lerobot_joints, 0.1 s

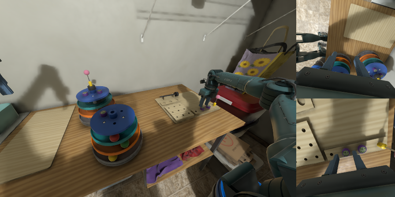R joints 100 65 -112 52 -78 82 -15, 485 -592 63, 2 1 -100, 0 -100 -1, 42. L joints 133 42 -109 83 -60 105 130, 461 252 331, 0 -1 -100, 100 0 0, 54. Torso joints 273. Base. Camera 112 -33 462, 78 -31 -54, -37 -93 0
{"right_j1.pos": 100.2, "right_j2.pos": 64.7, "right_j3.pos": -112.4, "right_j4.pos": 52.0, "right_j5.pos": -77.6, "right_j6.pos": 81.7, "right_j7.pos": -14.5, "right_grip.pos": 38, "left_j1.pos": 133.4, "left_j2.pos": 42.5, "left_j3.pos": -108.5, "left_j4.pos": 83.5, "left_j5.pos": -59.9, "left_j6.pos": 105.1, "left_j7.pos": 129.8, "left_grip.pos": 49, "t1.pos": 273.4, "forward.pos": 0.0, "left.pos": 0.0, "turn_left.pos": 0.0}

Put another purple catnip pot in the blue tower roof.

{"right_j1.pos": 99.1, "right_j2.pos": 64.6, "right_j3.pos": -112.3, "right_j4.pos": 51.8, "right_j5.pos": -77.4, "right_j6.pos": 80.8, "right_j7.pos": -14.7, "right_grip.pos": 38, "left_j1.pos": 133.4, "left_j2.pos": 42.4, "left_j3.pos": -108.5, "left_j4.pos": 83.4, "left_j5.pos": -59.9, "left_j6.pos": 105.1, "left_j7.pos": 129.8, "left_grip.pos": 49, "t1.pos": 273.3, "forward.pos": -0.1, "left.pos": 0.0, "turn_left.pos": 0.0}
